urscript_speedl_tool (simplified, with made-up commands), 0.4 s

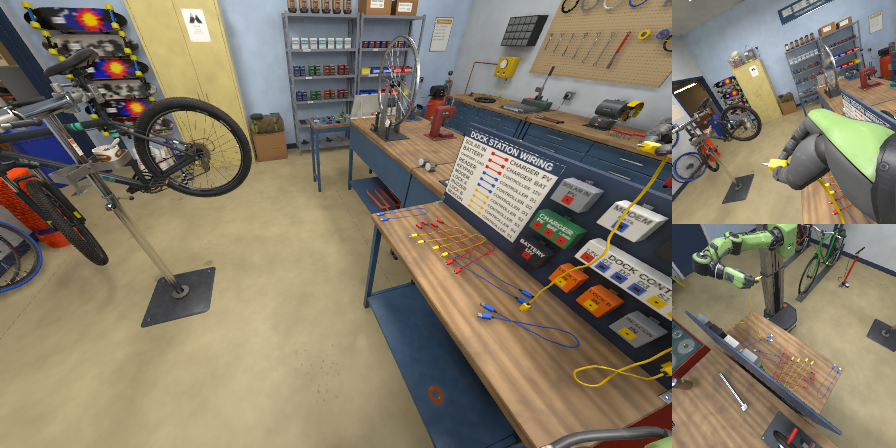R 507 128 350, -83 55 3, -2 -10 100, 2, tips 16 35 124, 16 59 125, 6 45 62, -10 43 55. Base. Head -8 39. Camera 706, 0 63 77, 100 0 0

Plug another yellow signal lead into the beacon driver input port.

speedl(in_tool([0.026, -0.026, 0.026, 0.19, 0.07, -0.07]), a=5)
rq_move(255)
set_thumb([0.000, 0.000, 0.000])
set_index([0.000, 0.000, 0.000])
set_middle([0.000, 0.000, 0.000])
set_ring([0.000, 0.000, 0.000])
set_base([0.000, 0.000, 0.000])
set_head([0.00, 0.00])
